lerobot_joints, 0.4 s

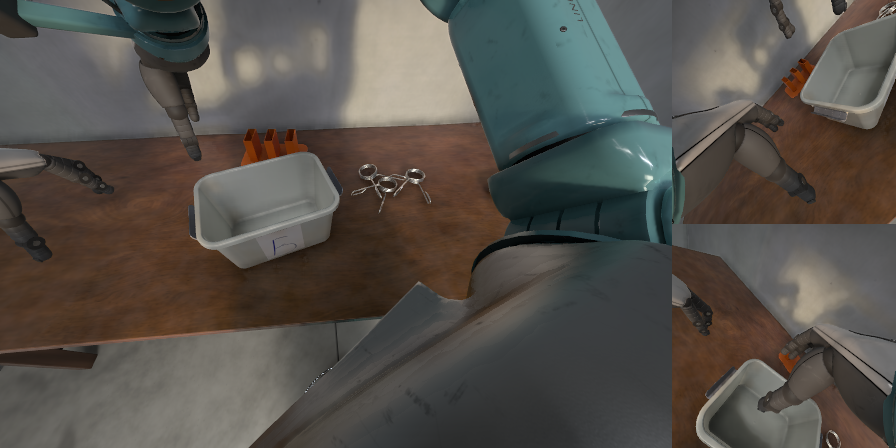R joints 132 31 -93 112 -103 86 -81, 531 -79 309, 7 16 -98, 97 -24 3, 78, tips 15 3 126, 21 94 127, 4 97 125. L joints 94 38 -61 102 77 -79 16, 565 112 236, 0 0 -100, -71 70 0, 96, tips 15 12 123, 21 -106 124, 4 -106 125. Torso joints 198. Base. Head -40 54. Camera 171 -47 491, 44 -38 -81, -65 -76 0
{"right_j1.pos": 131.7, "right_j2.pos": 30.8, "right_j3.pos": -93.2, "right_j4.pos": 112.1, "right_j5.pos": -102.8, "right_j6.pos": 86.2, "right_j7.pos": -81.2, "right_grip.pos": 81, "right_thumb_x.pos": 15.3, "right_thumb_y.pos": 2.8, "right_thumb_z.pos": 125.9, "right_index_x.pos": 21.0, "right_index_y.pos": 94.2, "right_index_z.pos": 126.6, "right_middle_x.pos": 4.1, "right_middle_y.pos": 97.1, "right_middle_z.pos": 125.3, "left_j1.pos": 93.9, "left_j2.pos": 37.9, "left_j3.pos": -60.9, "left_j4.pos": 101.9, "left_j5.pos": 76.8, "left_j6.pos": -78.6, "left_j7.pos": 15.8, "left_grip.pos": 100, "left_thumb_x.pos": 15.1, "left_thumb_y.pos": 12.0, "left_thumb_z.pos": 123.1, "left_index_x.pos": 21.2, "left_index_y.pos": -105.7, "left_index_z.pos": 124.2, "left_middle_x.pos": 4.1, "left_middle_y.pos": -106.2, "left_middle_z.pos": 125.3, "t1.pos": 198.3, "forward.pos": 0.0, "left.pos": 0.0, "turn_left.pos": 0.0, "pan.pos": -40.4, "tilt.pos": 54.3}

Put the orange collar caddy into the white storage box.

{"right_j1.pos": 125.1, "right_j2.pos": 40.0, "right_j3.pos": -99.1, "right_j4.pos": 108.8, "right_j5.pos": -113.1, "right_j6.pos": 76.5, "right_j7.pos": -81.8, "right_grip.pos": 92, "right_thumb_x.pos": 15.3, "right_thumb_y.pos": -4.8, "right_thumb_z.pos": 124.2, "right_index_x.pos": 21.1, "right_index_y.pos": 98.3, "right_index_z.pos": 125.2, "right_middle_x.pos": 4.1, "right_middle_y.pos": 98.6, "right_middle_z.pos": 125.3, "left_j1.pos": 94.0, "left_j2.pos": 37.8, "left_j3.pos": -60.9, "left_j4.pos": 101.9, "left_j5.pos": 76.9, "left_j6.pos": -78.7, "left_j7.pos": 15.9, "left_grip.pos": 100, "left_thumb_x.pos": 15.1, "left_thumb_y.pos": 12.0, "left_thumb_z.pos": 123.1, "left_index_x.pos": 21.2, "left_index_y.pos": -105.7, "left_index_z.pos": 124.2, "left_middle_x.pos": 4.1, "left_middle_y.pos": -106.2, "left_middle_z.pos": 125.3, "t1.pos": 197.7, "forward.pos": -0.1, "left.pos": -0.2, "turn_left.pos": 0.0, "pan.pos": -40.4, "tilt.pos": 54.3}
